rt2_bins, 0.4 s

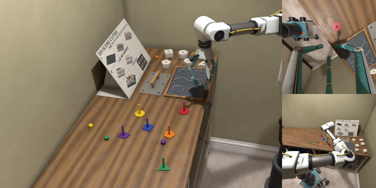R 512 -59 148, -1 -1 -100, 87 -50 -1, 49, tips 0 -30 200, 27 16 200, -27 16 200. Base. Camera -401 912 1074, 67 -45 -59, -60 -80 -7

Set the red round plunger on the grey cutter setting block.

0 151 178 99 128 128 128 255 128 147 122 107 115 120 150 115 120 128 128 128
